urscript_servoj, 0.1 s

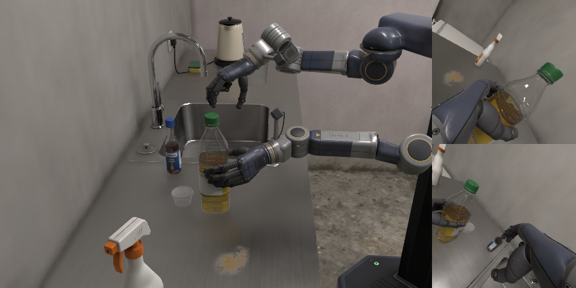R joints 64 89 -61 93 54 -80 41, 580 -381 224, 25 -9 -96, 91 -31 26, 69, tips 15 5 124, 24 89 126, 7 89 125, -10 40 66, -22 39 59. L joints -30 71 -48 27 -32 -35 164, 731 -250 140, 60 -78 -17, -79 -61 1, 80, tips 15 0 124, 20 -94 126, 4 -94 125, -13 -93 122, -28 -89 109. Torso joints 556. Camera 1326 551 729, -53 -70 -47, -79 62 -4
servoj([1.1126, 1.5515, -1.0688, 1.6268, 0.9376, -1.3996, 0.7204]) # right
rq_move(72) # right
set_thumb([0.015, 0.005, 0.124]) # right
set_index([0.024, 0.089, 0.126]) # right
set_middle([0.007, 0.089, 0.125]) # right
set_ring([-0.010, 0.040, 0.066]) # right
set_little([-0.022, 0.039, 0.059]) # right
servoj([-0.5238, 1.2332, -0.8458, 0.4633, -0.5654, -0.6138, 2.8682]) # left
rq_move(44) # left
set_thumb([0.015, 0.000, 0.124]) # left
set_index([0.020, -0.094, 0.126]) # left
set_middle([0.004, -0.094, 0.125]) # left
set_ring([-0.013, -0.093, 0.122]) # left
set_little([-0.028, -0.089, 0.109]) # left
set_torso([0.556])

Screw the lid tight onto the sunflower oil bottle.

rq_move(71) # right
set_ring([-0.010, 0.040, 0.065]) # right
set_little([-0.021, 0.039, 0.059]) # right
servoj([-0.5244, 1.2339, -0.8454, 0.4595, -0.5645, -0.6128, 2.8681]) # left
rq_move(15) # left
set_thumb([0.015, 0.008, 0.124]) # left
set_index([0.020, -0.101, 0.126]) # left
set_middle([0.004, -0.102, 0.125]) # left
set_ring([-0.013, -0.101, 0.122]) # left
set_little([-0.028, -0.100, 0.105]) # left
